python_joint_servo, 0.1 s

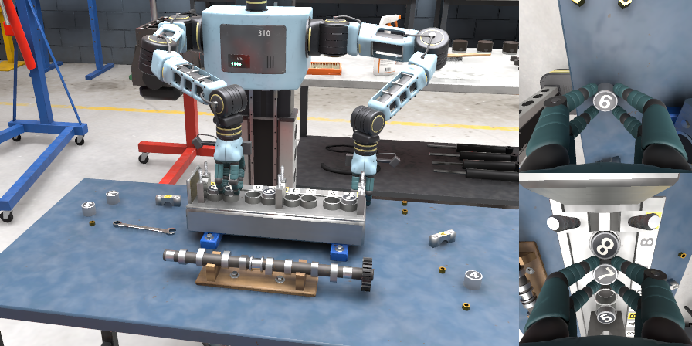R joints 90 0 -103 58 97 -79 -123, 535 24 922, 0 0 -100, -100 0 0, 14, tips 19 -15 130, 19 15 130, -19 14 130, -19 -14 130. L joints 92 82 -122 121 -106 64 42, 351 343 829, 0 -1 -100, 100 0 0, 20, tips 19 18 131, 19 -18 132, -19 -18 131, -19 18 132. Torso joints 716. Base. Camera 1732 321 1516, -90 -17 -41, -18 98 -1
right.servo_j([1.571, 0.008, -1.800, 1.004, 1.696, -1.377, -2.153])
right.gripper.move(0.014)
right.move_thumb(0.019, -0.015, 0.130)
right.move_index(0.019, 0.015, 0.130)
right.move_middle(-0.019, 0.014, 0.130)
right.move_ring(-0.019, -0.014, 0.130)
left.servo_j([1.601, 1.436, -2.131, 2.105, -1.849, 1.114, 0.727])
left.gripper.move(0.020)
left.move_thumb(0.019, 0.018, 0.131)
left.move_index(0.019, -0.018, 0.132)
left.move_middle(-0.019, -0.018, 0.131)
left.move_ring(-0.019, 0.018, 0.132)
torso.move(0.716)
base.move(0.000, 0.000, 0.000)

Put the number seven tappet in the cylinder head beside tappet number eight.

right.servo_j([1.571, 0.009, -1.801, 1.007, 1.696, -1.376, -2.151])
right.gripper.move(0.031)
right.move_thumb(0.018, -0.025, 0.130)
right.move_index(0.019, 0.025, 0.131)
right.move_middle(-0.019, 0.025, 0.131)
right.move_ring(-0.019, -0.025, 0.131)
left.servo_j([1.600, 1.438, -2.131, 2.105, -1.850, 1.113, 0.726])
left.gripper.move(0.001)
left.move_thumb(0.019, 0.009, 0.128)
left.move_index(0.019, -0.005, 0.127)
left.move_middle(-0.019, -0.005, 0.126)
left.move_ring(-0.019, 0.004, 0.126)
